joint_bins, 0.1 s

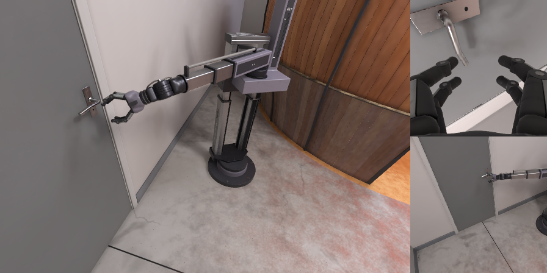R joints 60 127 163 -55 -43 -100, 402 -894 1016, -12 -91 -39, 34 33 -88, 60, tips 18 -38 147, 18 38 147, -18 38 147, -18 -38 147. Torso joints 782. Camera 1215 -746 1484, -74 27 -62, 29 96 7

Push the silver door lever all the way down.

129 131 131 129 129 127 122 128 128 128 128 128 128 128 128 128 128 128 128 128
